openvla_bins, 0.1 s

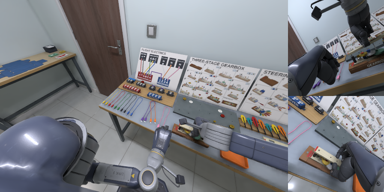R 271 189 527, 1 69 73, 46 -65 61, 8, tips 19 31 107, 18 61 108, 7 45 63, -10 43 56, -22 42 51. L 134 195 520, 39 0 92, -19 98 9, 0, tips 21 -44 80, 18 -48 125, 6 -43 74, -10 -40 66, -22 -38 60. Base. Camera 573, 0 -71 -70

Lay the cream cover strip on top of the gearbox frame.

128 129 130 127 127 127 0 128 128 128 128 128 128 128 128 128 128 128 128 128 128 128 128 128 128 128 128 128 0 128 128 128 128 128 128 128 128 128 128 128 128 128 128 128 128 128 128
